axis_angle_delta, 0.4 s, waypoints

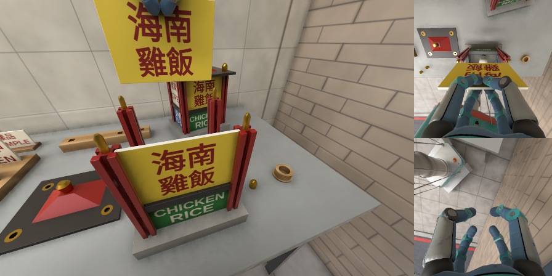R 273 -400 323, 0 0 -100, 8 -100 0, 37, tips 0 -25 123, 25 0 124, 0 25 123, -25 0 123. L 375 141 347, -1 0 -100, 98 -22 -1, 5, tips 0 9 123, 9 0 123, 0 -10 123, -10 0 123. Base. Head 15 35. Camera 162 22 308, 79 21 -58, 26 -97 0

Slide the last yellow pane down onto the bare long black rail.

right position: 0.0 0.1 0.0; gripper: 3.7; thumb: 0.0 -0.1 0.0; index: 0.1 0.0 0.0; middle: 0.0 0.0 0.0; ring: 0.0 0.0 0.0
left position: 0.1 -0.2 -0.7; rotation: -0.75 -0.66 -0.01 0.3; gripper: 0.0; thumb: 0.0 -0.8 -0.4; index: -1.1 0.1 -0.7; middle: -0.1 1.3 -0.8; ring: 1.2 0.0 -0.7
base: 0.0 0.0 0.0
head: -0.1 0.0
